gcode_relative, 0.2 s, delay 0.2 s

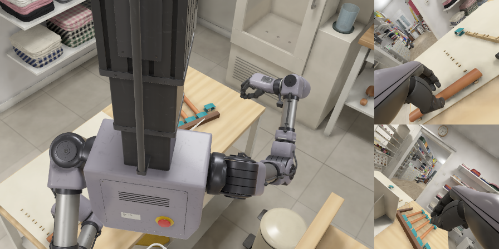R 602 -249 1142, 17 47 -87, 30 81 50, 0, tips 15 41 124, 21 51 125, 5 49 125, -12 41 60, -27 39 55. L 129 340 844, 0 1 -100, -51 -86 -1, 25, tips 15 -27 124, 22 -67 125, 5 -67 124, -11 -40 65, -27 -37 59. Base. Camera -622 -133 2231, 68 6 -73, 14 -99 5

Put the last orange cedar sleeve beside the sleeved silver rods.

T1 G91 G1 X0.0 Y0.0 Z0.0 A0.0 B0.0 C0.0 S0.1
T2 G91 G1 X-0.1 Y0.3 Z-1.2 A0.0 B0.0 C0.0 S28.4
